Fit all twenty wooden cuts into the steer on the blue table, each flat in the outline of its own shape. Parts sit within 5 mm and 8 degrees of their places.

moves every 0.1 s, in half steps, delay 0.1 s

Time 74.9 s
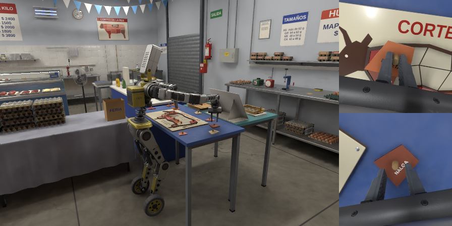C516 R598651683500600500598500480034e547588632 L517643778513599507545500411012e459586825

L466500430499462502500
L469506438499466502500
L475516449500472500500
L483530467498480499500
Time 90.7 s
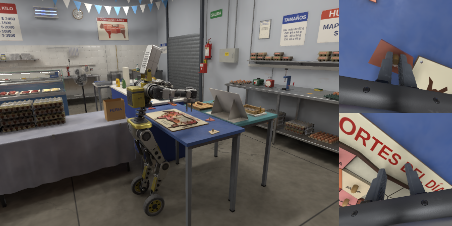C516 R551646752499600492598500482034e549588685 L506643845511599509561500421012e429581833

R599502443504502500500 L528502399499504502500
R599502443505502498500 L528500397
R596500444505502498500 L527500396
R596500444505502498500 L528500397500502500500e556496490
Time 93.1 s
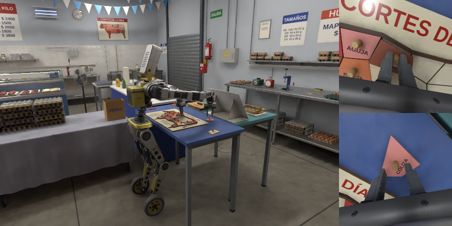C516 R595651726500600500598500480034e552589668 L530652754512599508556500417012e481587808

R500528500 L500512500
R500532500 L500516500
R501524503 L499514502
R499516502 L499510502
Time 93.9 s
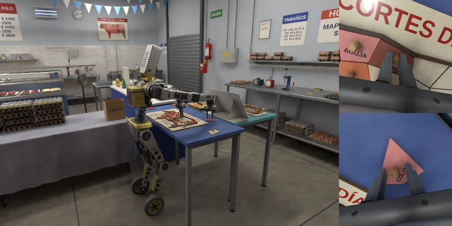C516 R595658726500600500598500480034e552592669 L530655755511599508556500417012e481589807

hold
L500500500500500500500
hold
R500496500 L500496500
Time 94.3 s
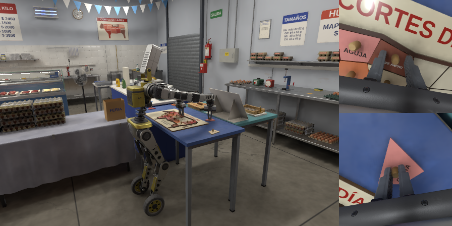C516 R595658726500600500598500480012e552592669 L530655755511599508556500417034e481589807

R500472500 L500476500
R496446500500502500500 L500454504
R478430496500508500500 L497454525501498498500
R456432491500516500500 L494468552501496498500
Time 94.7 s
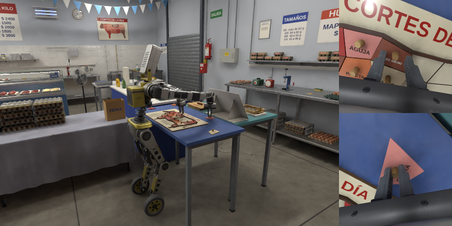C516 R594649726500600500597500477012e553588666 L530648757512599508556500417034e480585809

R430456487499524502500 L489486580503492497500
R410486483499530502500 L486496600503490497500e440484552
R404500481499534502500 L485500608503490497500
R402502480499534502500 L486500609504490495500
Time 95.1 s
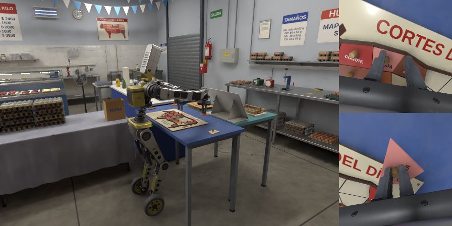C516 R577643723501600501591499458012e553586654 L527646776514598511562500421034e468582820

R402502480499534502500 L485500608504490495500
R402502480499534502500 L484500610504490495500
R402502480499534502500 L484500610503490497500
R402502482499534502500 L486500609503490497500
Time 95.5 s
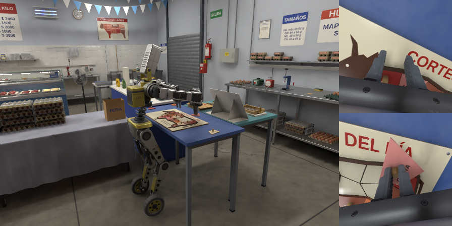C516 R559643719501600500579500439012e552587648 L525646797516598514567500425034e457582826

R402502482499534502500 L486498609504488495500
R406502482499534502500 L486500609506488496500
R422500486499528502500 L485500608506490496500
R442500490499526502500e501500503 L485500608505490498500e462494508
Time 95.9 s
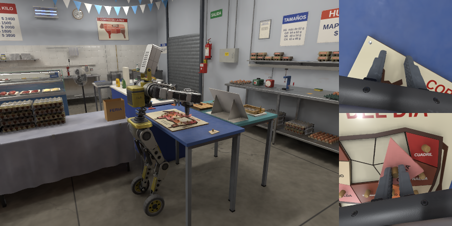C516 R537643715501600500561500421012e551589644 L521646823517597519573500432034e443582831

R467502495499542502500e501500503 L484500610503490497500e468492509
R487502499500560500500e501500503 L486498609504490495500
R497500501500570500500 L486498609506490496500
R500500500500574500500 L486500609506490496500
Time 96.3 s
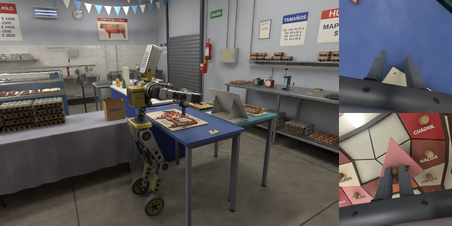C516 R532643714500600500532500405012e551589645 L519646843518596522577500436034e438581832

R502500501500574500500 L485500608506490496500
R503502499500572500500 L484500610505490498500
R500510500500560500500 L485498608505488498500
R500522500500544500500 L486502604506490496500
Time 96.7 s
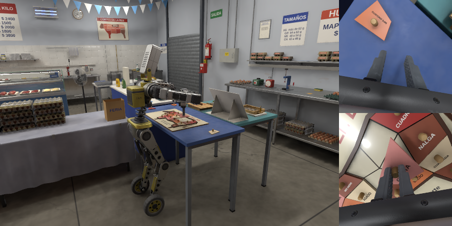C516 R533644714500600500475500403012e551591644 L515646870518594527583500444034e438583832

R500538500500522500500 L488518588504492495500
R500546500500508500500 L491534565503494497500
R500532500 L497528535
hold
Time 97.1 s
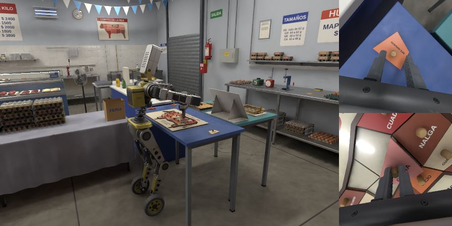C516 R533652714500600500465500406012e550595644 L513651884519594530585500447034e442586831

hold
hold
R500506500 L502514501
R498512499 L502528501502498501500
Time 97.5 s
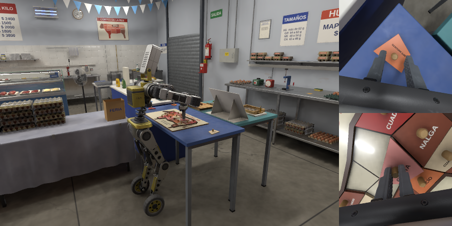C516 R533652714500600500465500406012e550595644 L513651885519593530585500447034e442586831

R499514497 L501532498
R499512497 L500526500
R499510497 L500516500
R499506497 L500510500
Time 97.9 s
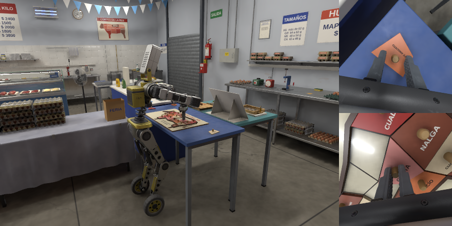C516 R532655714500600500465500406012e549596644 L514657885518593531585501448034e444589830

hold
R500502500499500502500
R500502500499500502522 L501500498500500500466
hold
